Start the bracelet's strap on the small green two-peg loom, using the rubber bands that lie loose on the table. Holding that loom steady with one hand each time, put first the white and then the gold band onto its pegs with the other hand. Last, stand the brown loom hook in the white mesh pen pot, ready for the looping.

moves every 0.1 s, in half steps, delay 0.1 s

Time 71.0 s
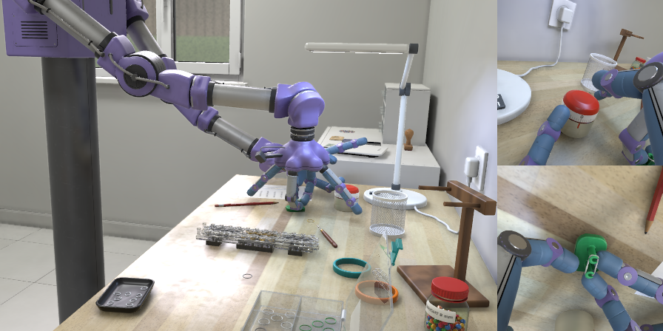C512 R537592554504600507548492588012t500484663i646500657m500516663r354500657 L562573575559494419459412477045t500532679i646500658m500468679r350500653

R506490501 Lr491493487
R501484504 Lr491493487
R495478505 Lr491492487
R490482509m501500500 Lr491492487
R489490513 Lr491493487
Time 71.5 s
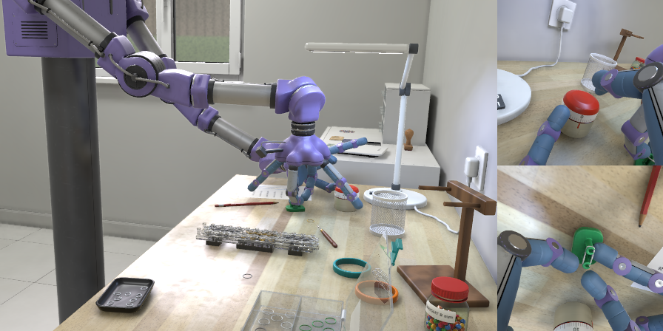C512 R537589555504600507548492588012t500484663i646500657m499516663r354500657 L562573575559494419459412477045t500532679i646500658m500468679r350500653

R491496514 Lr491493487
R494504510 Lr491493487
R499506502 Lr491492487
R500508498 Lr491492487
R501508496 Lr491493487
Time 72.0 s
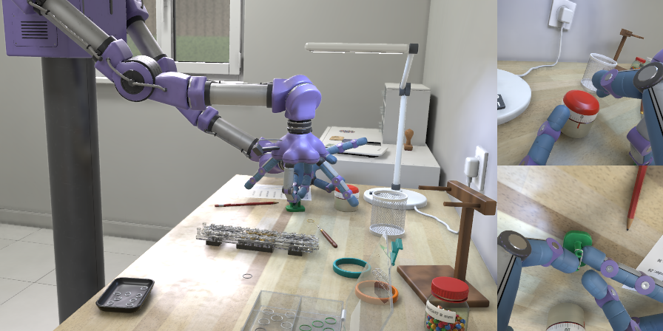C512 R535589557504600507548492588012t500484663i646500657m500516663r354500657 L562573575559494419459412477045t500532679i646500658m500468679r350500653

R501508496 Lr491493487
R501506498 Lr491493487
R501504498 Lr491492487
R500504498 Lr491492487
Lr491493487
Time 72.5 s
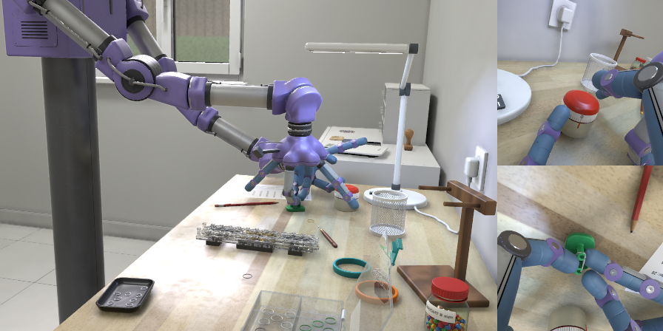C512 R536590556504600507548492588012t500484663i646500657m500516663r354500657 L562573575559494419459412477045t500532679i646500658m500468679r350500653

Lr491493487
Lr491493487
Lr491492487
Lr491492487
Rt500499501 Lr491493487
Lr491493487
Lr491493487
R502502500502500500500 Lr491492487
R502502500509500496500 Lr491492487
R500502500515500492500 Lr491493487
R500504498516500490500 Lr491493487
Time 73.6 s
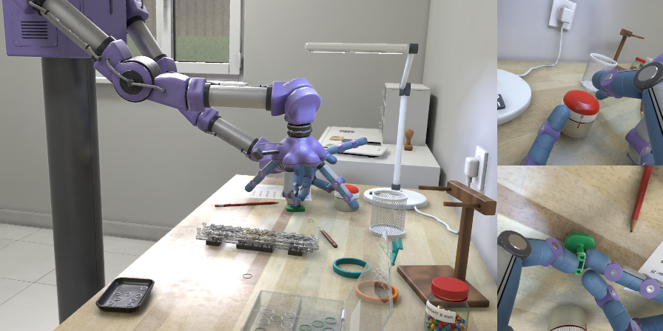C512 R536590556506599511547487587012t500484663i646500657m500516663r354500657 L562573575559494419459412477045t500532679i646500658m500468679r350500653

R500504500515500492500 Lr491493487
R500502498509500496500 Lr491492487
Lr491492487
Lr491493487
Lr491493487
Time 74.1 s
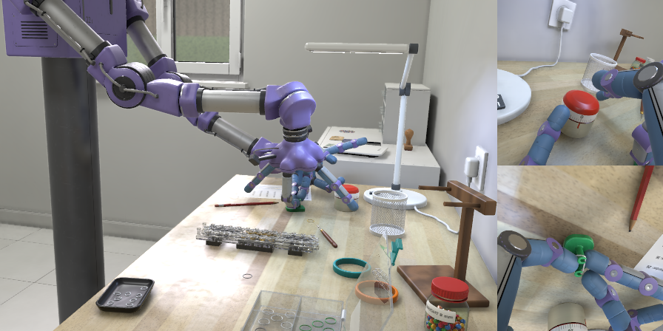C512 R536590556510598519547478586012t500484663i646500657m500516663r354500657 L562573575559494419459412477045t500532679i646500658m500468679r350500653

Lr491493487
R502500500503500497500 Lr491492487
R503498495509500494500 Lr491492487
R504498493513500493500 Lr491492487
R508498490513500495500t500500501 Lr491493487
R510496489 Lr491493487
R511492487500500500500 Lr491493487
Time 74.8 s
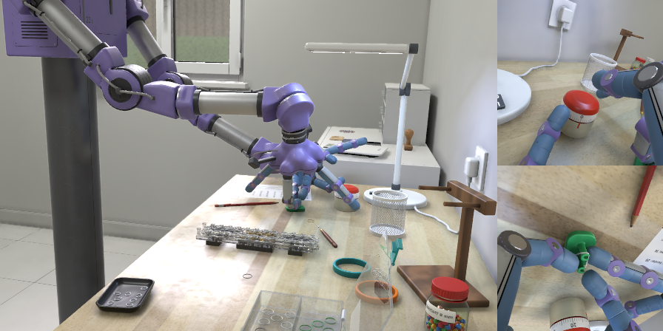C512 R537590556514595527546470584012t500484663i646500657m500516663r354500657 L562573575559494419459412477045t500532679i646500658m500468679r350500653

R513490485493500504500 Lr491493487
R514490480489500505500t500500499 Lr491492487
R508492475487504507500 Lr491492487
R503494470486510510500 Lr491492487
R499494461482516512500 Lr491493487
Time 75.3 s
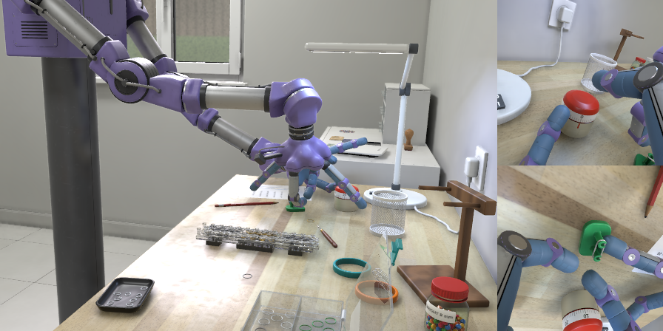C512 R539588551511597521547476585012t500484663i646500657m500516663r354500657 L562573575559494419459412477045t500532679i646500658m500468679r350500653

R499496453479520513500 Lr491493487
R500496449479522513500 Lr491493487
R500500451480520513500 Lr491493487
R504504456486514510500 Lr491492487
R505510462 Lr491492487
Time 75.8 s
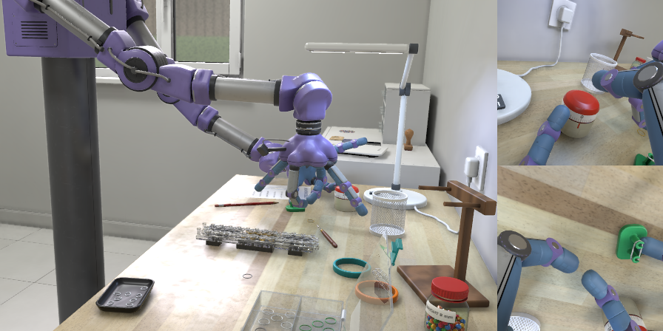C512 R539587538502600503563496578012t500484663i646500657m500516663r354500657 L562573575559494419459412477045t500532679i646500658m500468679r350500653

R506510474 Lr491492487
Lr491493487
Lr491493487
Lr491493487
Lr491492487
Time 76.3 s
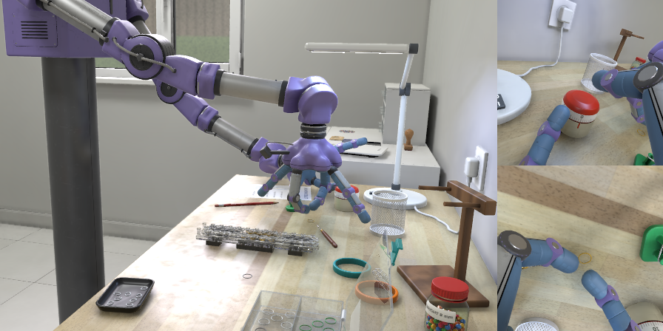C512 R540588533500600500565499576012t500484663i646500657m500516663r354500657 L562573575559494419459412477045t500532679i646500658m500468679r350500653

R500504500 Lr491492487
R500512500500502500500 Lr491492487
R500522500 Lr491493487
R502524500500502500500 Lr491493487
R500522500 Lr491493487
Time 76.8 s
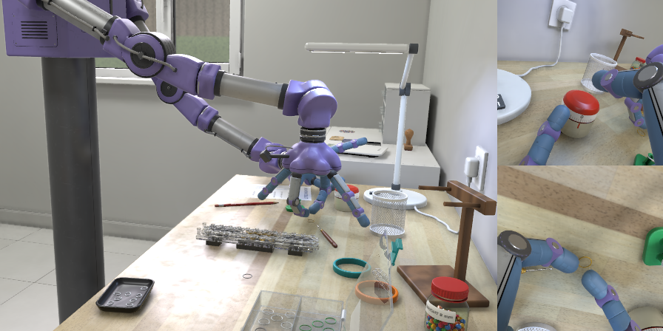C512 R540591533500600500566500576012t500484663i646500657m500516663r354500657 L562573575559494419459412477045t500532679i646500658m500468679r350500653

R500518500 Lr491492487
R500516500 Lr491492487
R502512500 Lr491493487
R502508500 Lr491493487
R500506500m499500500 Lr491493487
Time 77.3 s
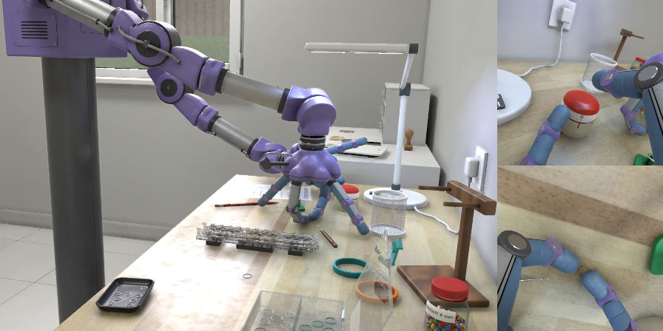C512 R540595533500600500566499575012t500484663i646500657m501516663r354500657 L562573575559494419459412477045t500532679i646500658m500468679r350500653

R498506500 Lr491492487
Lr491492487
Lr491493487
Rm498501501 Lr491493487
Lr491493487
Rt500503501m498498501 Lr491492487
Rt500504501m499496501 Lr491492487
R498506499t500505501 Lr491493487
